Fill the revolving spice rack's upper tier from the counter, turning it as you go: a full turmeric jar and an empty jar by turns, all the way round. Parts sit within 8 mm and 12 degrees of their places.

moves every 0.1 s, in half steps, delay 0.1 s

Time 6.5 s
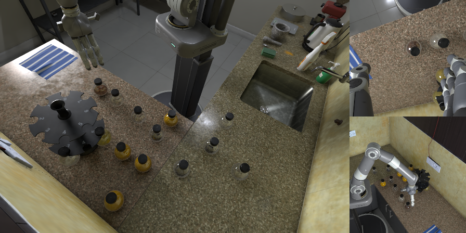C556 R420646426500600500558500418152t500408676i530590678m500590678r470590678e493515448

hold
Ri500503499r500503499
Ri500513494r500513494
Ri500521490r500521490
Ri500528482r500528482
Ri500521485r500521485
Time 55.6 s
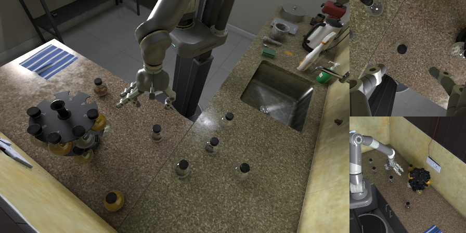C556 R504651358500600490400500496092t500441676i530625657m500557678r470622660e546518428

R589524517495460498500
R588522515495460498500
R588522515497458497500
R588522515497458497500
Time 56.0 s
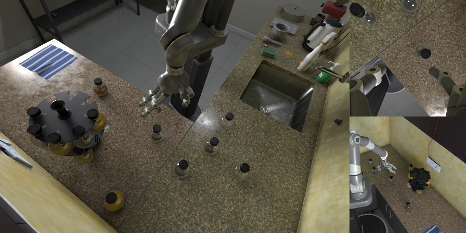C556 R521656361504599487405499468092t500441676i530625657m500557678r470622660e547516432

R588522515497458497500
R588520515496458495500e509500505
R589520517496460495500
R589520517498460495500
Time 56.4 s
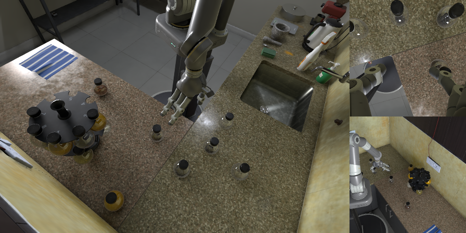C556 R544661365511599487424499435092t500441676i530625657m500557678r470622660e549515434

R588520515498458495500
R590522515498458495500
R590522515498460495500
R592522514498460495500
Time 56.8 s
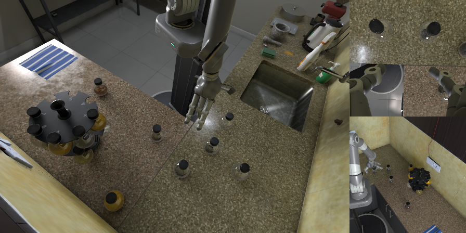C556 R564666369517598489448500414092t500441676i530625657m500557678r470622660e551517431

R592522514498460495500
R587520514498462495500
R578518513499464494500e520518480
R559514509500472496500
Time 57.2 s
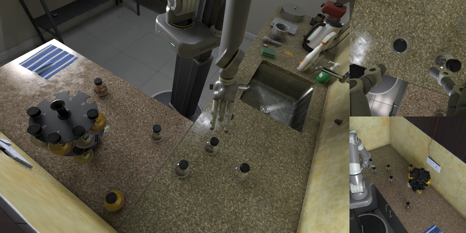C556 R584671372523597494477500403092t500441676i530625657m500557678r470622660e556521427

R539508504500482496500
R519504503
R503500503499498498500
hold
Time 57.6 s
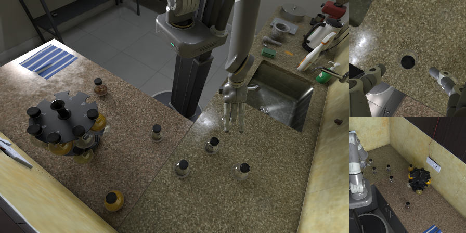C556 R592673373526597497488500401092t500441676i530625657m500557678r470622660e558523425

R498500501
R499504498t500504500m500495500r500503497
R503524497t500511500m500487500
R507544497t500511500
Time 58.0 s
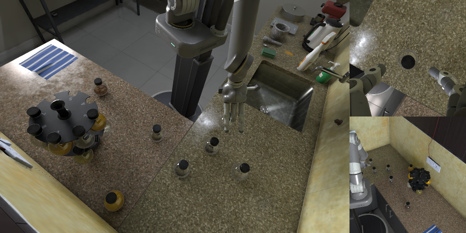C556 R592674373526597497489500401089t500442676i530625657m500555678r470621660e558524423

R507548497t500511500m500488500
R510540498t500511500m500488500
R506528499t500511500m500488500
R504516500t500512500m500488500
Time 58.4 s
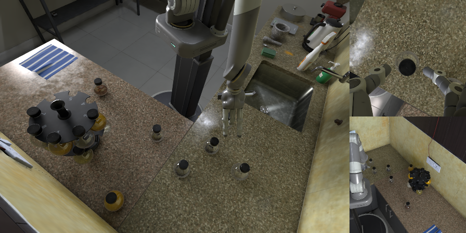C556 R594683372526597497489500401065t500453676i530625657m500542678r470621660e559529417

R503506501t500512500m500488500
Rt500512500m500495500
Rt500505500m500496500
Rt500505500m500497500
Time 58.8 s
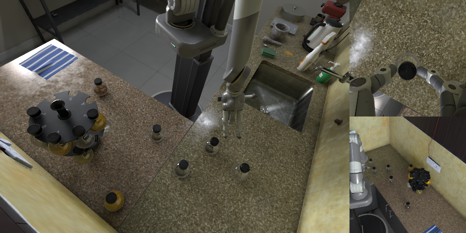C556 R594685373526597497489500401037t500468676i530625657m500529678r470621660e559530415

Rt500502499i500499501m500495499
R500498500t500508497i500495504m500487496r500501499
R498482501t500513496i500493506m500480493r500497503
R491466500500504500500t500514495i500493506m500478492r500493505
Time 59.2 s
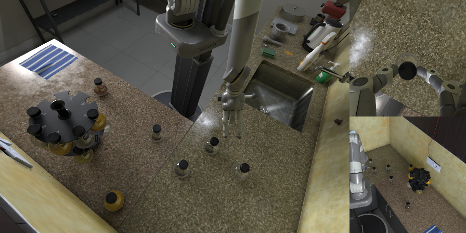C556 R594685373526597497489500401034t500470675i530622659m500527678r470620661e559529417

R474460501500514500500t500514496i500492506r500492506
R452464502500524500500i500492506r500492506
R430468501500532500500i500492506r500492505
R414468499500540500500i500492505r500493505e472470535
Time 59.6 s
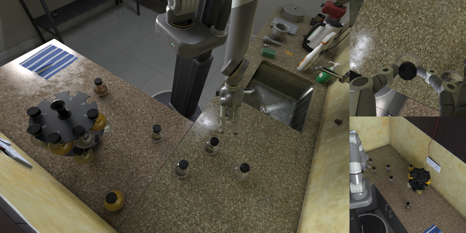C556 R589677373526596494478500402033t500470675i530614665m500526677r470613667e556524422

R408468500501542502500i500492505r500496503e472472535
R406470500501540502500i500493505r500496503e466474533
R401472498500540500500i500492504r500500499e466478531
R399472499500538500500i500495503
